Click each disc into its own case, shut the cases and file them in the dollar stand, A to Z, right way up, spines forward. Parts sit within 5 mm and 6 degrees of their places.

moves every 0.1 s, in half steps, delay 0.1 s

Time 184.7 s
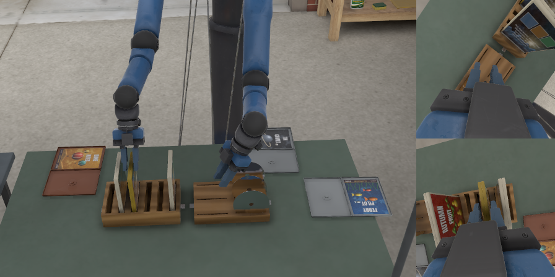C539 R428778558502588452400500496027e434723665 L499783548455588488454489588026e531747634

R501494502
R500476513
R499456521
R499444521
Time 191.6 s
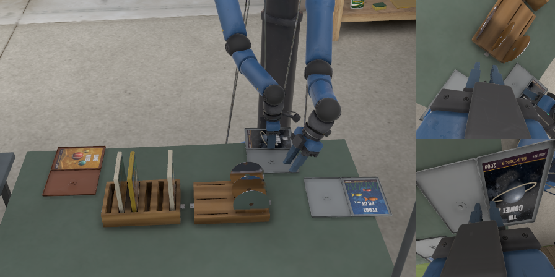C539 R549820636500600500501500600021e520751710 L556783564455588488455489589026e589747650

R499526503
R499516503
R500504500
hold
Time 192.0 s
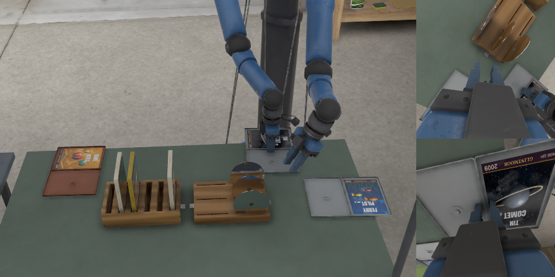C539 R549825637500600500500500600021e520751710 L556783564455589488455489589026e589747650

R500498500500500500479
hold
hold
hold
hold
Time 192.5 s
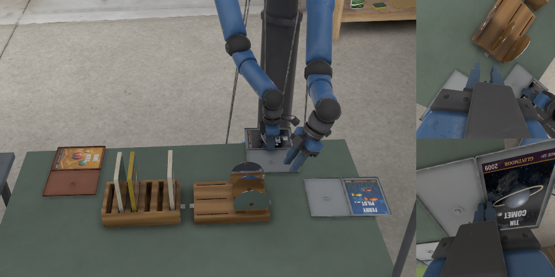C539 R549824636500600500500500600006e520751710 L556783564455588488455489589026e589747650

hold
R500496500 L496500501500502500500
R499480498500494500500 L475502500496514501500
R497462497500488500500 L453504499492526503500
R491466497500478500500 L443508500492530501500
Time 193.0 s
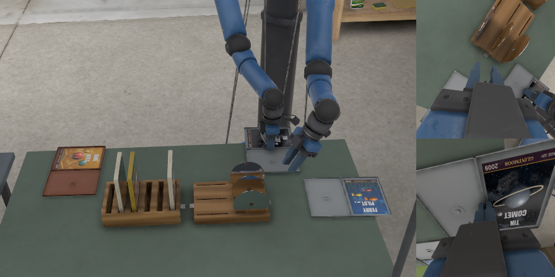C539 R549823636500600500498500600005e520751710 L553784564454588489459490591026e588746649

R486480496500468500500 L439510502492532501500
R482492496500464500500 L442516503492532503500
R478496497500464500500 L444524504491530503500
R474500498500464500500 L453532505492524501500
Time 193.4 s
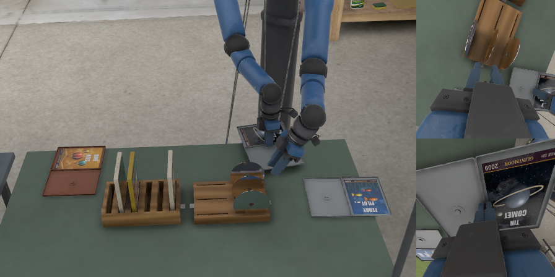C539 R546818635501600500476501597005e518752710 L541786565451587495482495598026e583743646

R473500501501464502500 L461538505494518500500
R470500499501464502500 L469540502496510501500
R468500498500464500500 L477536501498504501474
R466500499500464500500 L487522500
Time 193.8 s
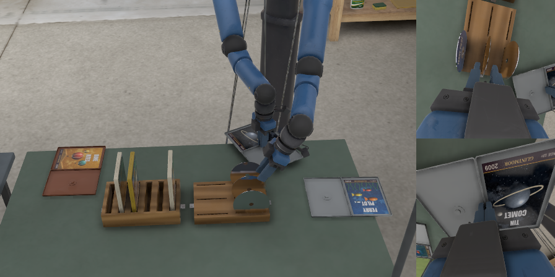C539 R540818635500600500451500587005e516753711 L532795565450587499496500600026e579740644

R465500497500464500500
R463500496500462500500
R460498494500462500500
R459498497500464500500 L501498502
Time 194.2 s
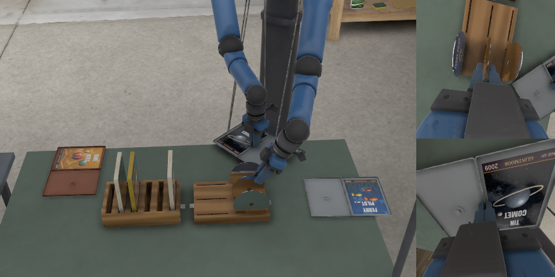C539 R532818634500600500428500569005e512754712 L530798565450587498497500600009e578739644

R456498496500464500500
R457498498500464500500
R456496500500464500500
R456498502498464501500
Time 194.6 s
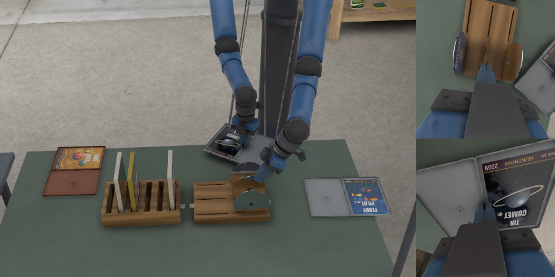C539 R523818633501600500412501547005e508755712 L530797565450587498497501600000e578740644

R459498503498464501500 L501494502
R462500506501464502500 L499468504498500501500
R464502506501464502500 L500442506492500501500
R469506508500464500500 L501436508478500499500
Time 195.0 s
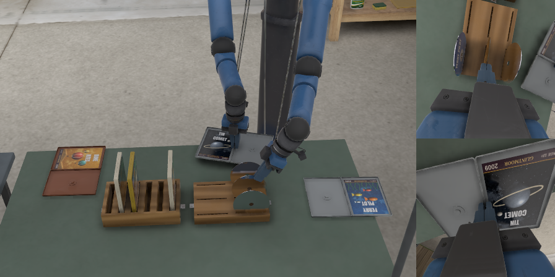C539 R514818634500600500402500521005e505756713 L530795565450587497497501600000e578741645

R474512511500466500500 L499440511468500498500
R484526508500478500500 L499444515462500500500
R495534504500490500517 L501444515461500498500
R500522500 L500442513461500498500
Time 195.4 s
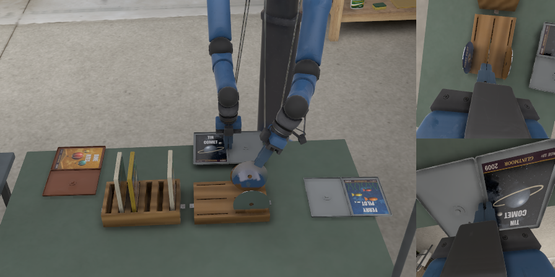C539 R508821636500600500400500498005e502757715 L530781568451584478497523597000e579750655

L498442513465500501500
L499450522481494506500
R501500502 L499456528501490510500
L498464537516486516500
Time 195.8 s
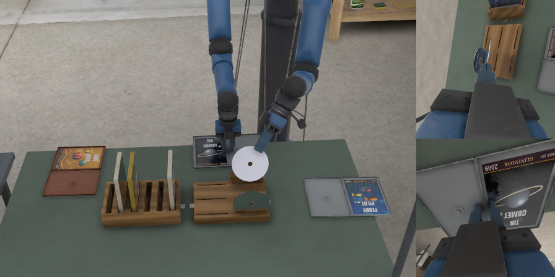C539 R508824635500600500400500496022e502757715 L530769571451576458494545589000e580757666

L497468541525484519500
L499476547530482519500
L500480551530482519500
L501488552529484518500
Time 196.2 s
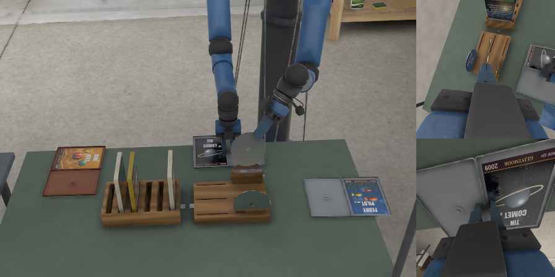C539 R508824636500600500400500496022e503757715 L529762580445576465478528593000e581758667

R501494502498500501500 L501494552529484518500
R503476501491504499500 L501506554531482517500
R507460502483508499500 L501516554531482517500
R513466506475512500500 L502524550531484517500
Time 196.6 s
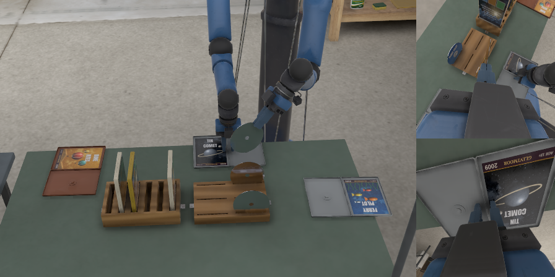C539 R508822636501600497400500497022e502758717 L530761592439575474463503593000e584761672

R517480513468514500500 L503532547530484515500
R517490520466514501500 L503538547530482515500
R517494526466514499504 L505544545530482515500
R517494530466516499500 L505546545530482513500
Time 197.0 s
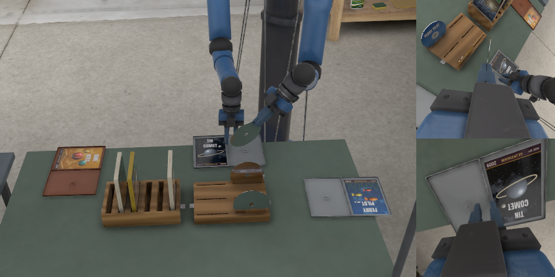C539 R512817638499597476400501507022e503765732 L530768603433573483452476585000e587765681

R516496535464516500507 L505548545532482513500
R515496539463514498500 L505548545532482513500
R512496542465514495503 L505548545532482513500
R507494544465512495500 L505548545530482513500
